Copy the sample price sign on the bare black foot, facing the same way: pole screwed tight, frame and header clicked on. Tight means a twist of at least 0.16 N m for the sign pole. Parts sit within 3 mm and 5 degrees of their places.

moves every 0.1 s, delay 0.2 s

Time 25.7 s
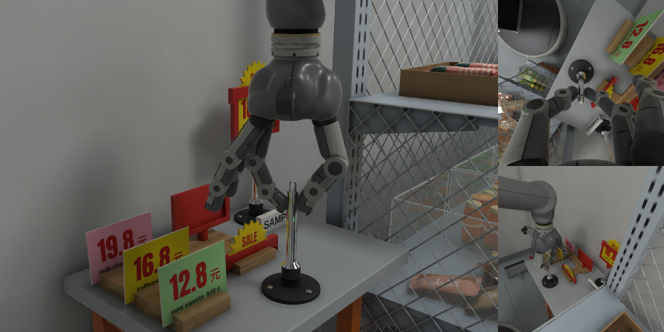C516 R509557412500600500414500551007t500484675i530596676m500514678r470594676e577468344

R499500500500547500500
R499500500500547501500
R499500500500547501500
R499500500500547500500
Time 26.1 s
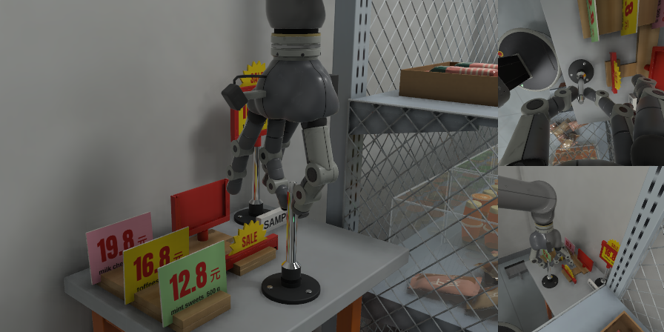C516 R509557412500600500470500595007t500484675i530596676m500514678r470594676e577468344

R499500500500547500500
R499500500500547500500
R499500501500547500500
R499500501500547500500
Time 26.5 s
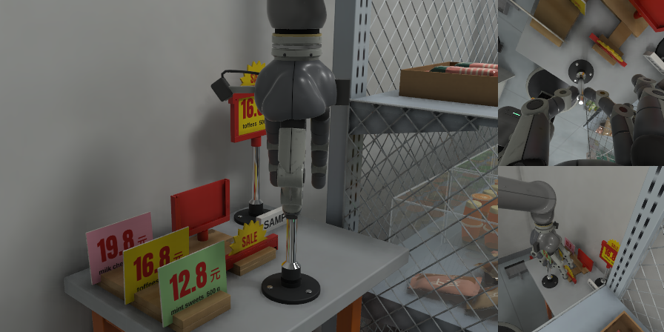C516 R509557412500600500533500594007t500484675i530596676m500514678r470594676e577468344

R499500501500546500500
R499500501500546500500
R499500501500547500500
R500500501500547500500
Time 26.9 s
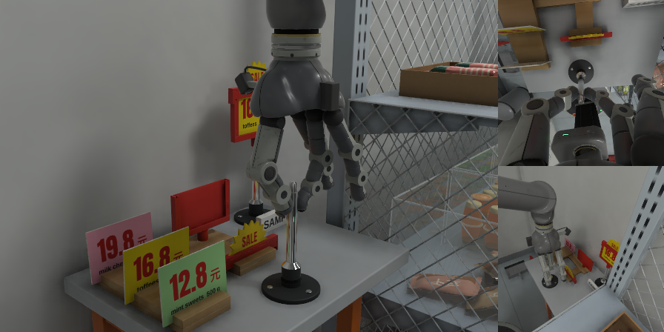C516 R509557412500600500592500540007t500484675i530596676m500514678r470594676e577468344

R500500501500547500500
R500500501500547500500
R500500501501547500500
R500500501501547500500
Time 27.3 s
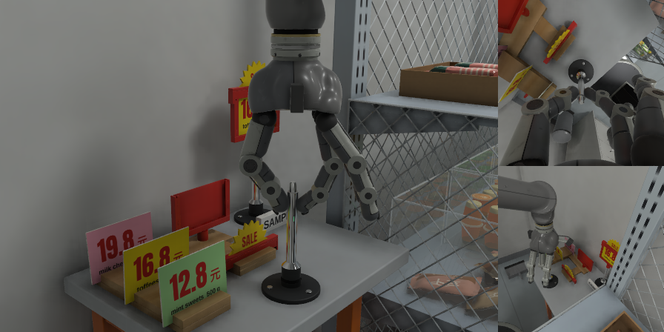C516 R509557412500600500595500469007t500484675i530596676m500515678r470594676e577468344

R500500501500545501500
R500500501500530501500
R500500501500513500500
R500500501500505500500
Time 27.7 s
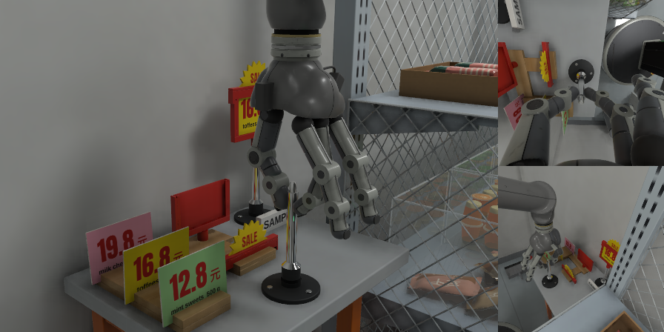C516 R509557412500600500565500424007t500484675i530596676m500515678r470594676e577468344

R500500501500503500500
R500500500500502500500
R500500500500502500500
R500500501500503500500
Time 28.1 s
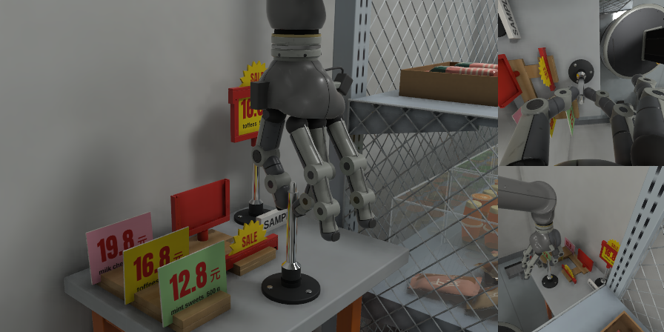C516 R509557412500600500561500421007t500484675i530596676m500515678r470594676e577468344

R500500501500503500500
R500500500501503500500
R501500500501504500500
R500500501500503500500
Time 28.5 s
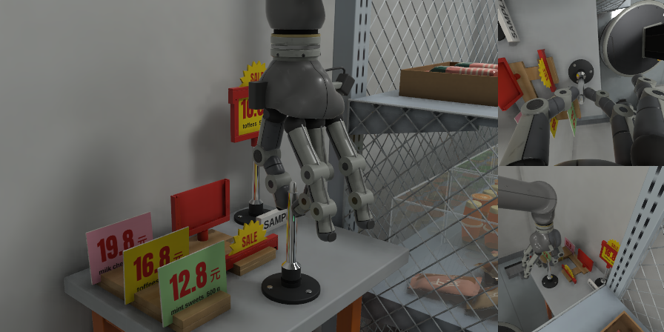C516 R509557412500600500557500418007t500484675i530596676m500514678r470594676e577468344

R500500501500503500500
R500500500500503500500
R500500500500503500500
R500500501500504500500
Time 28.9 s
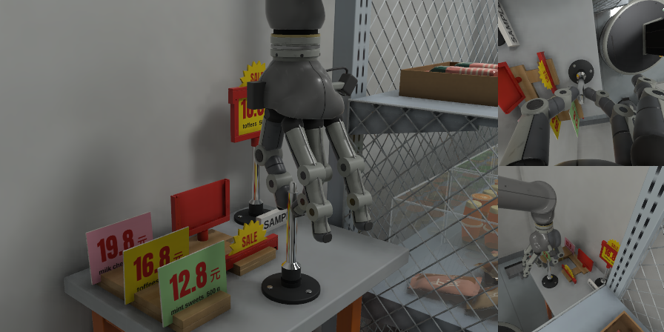C516 R509557412500600500553500415007t500484675i530596676m500514678r470594676e577468344

R500500500500504501500
R500500500500503501500
R501500501500503500500
R500500501500503500500
